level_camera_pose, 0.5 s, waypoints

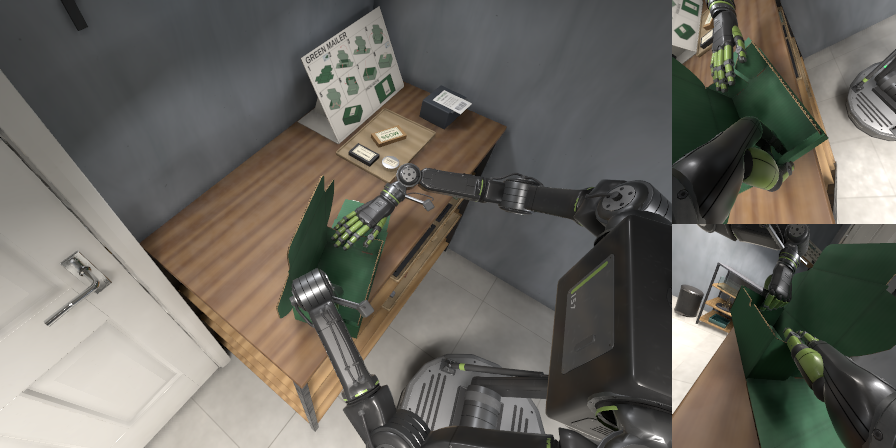R 81 898 566, -27 89 -36, -71 -44 -54, 30, tips 55 104 75, 27 143 97, 4 153 102, -17 146 97, -40 122 86. L -16 860 327, -11 94 -33, -30 -34 -89, 0, tips 16 -38 122, 16 -57 123, 6 -45 67, -10 -42 58, -21 -41 53. Base. Camera 1770, 0 82 58, 100 0 0
R520725392473589464429456446030t500500500i500500500m500500500r500500500l500500500 L496715332489594467470466411000t500500500i500500500m500500500r500500500l500500500 B500500500

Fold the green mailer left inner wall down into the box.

R521730391474591466428459444035t506495503i500501499r495491508l501499501 L495715331495599484469484406000t505466480i507530482m500500497r500499498l500499498
